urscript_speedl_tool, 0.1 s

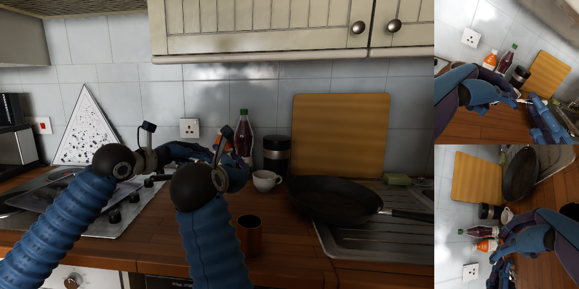R 14 188 591, -15 -17 97, 76 61 22, 34, tips 15 17 145, 24 66 142, 6 66 142, -9 32 71. L -26 208 609, 95 28 12, 10 7 -99, 0, tips 14 -37 143, 24 -51 142, 6 -49 141, -9 -36 58. Camera 1321, -1 27 96, 100 2 0

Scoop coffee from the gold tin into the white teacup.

speedl(in_tool([0.029, -0.006, -0.036, 0.02, -0.15, 0.02]), a=5) # right
rq_move(181) # right
set_thumb([0.000, 0.000, 0.000]) # right
set_index([0.000, 0.000, 0.000]) # right
set_middle([0.000, 0.000, 0.000]) # right
set_ring([0.000, 0.000, 0.000]) # right
speedl(in_tool([0.010, 0.018, 0.013, -0.03, 0.21, -0.53]), a=5) # left
rq_move(255) # left
set_thumb([0.000, 0.000, 0.000]) # left
set_index([0.000, 0.000, 0.000]) # left
set_middle([0.000, 0.000, 0.000]) # left
set_ring([0.000, 0.000, 0.000]) # left
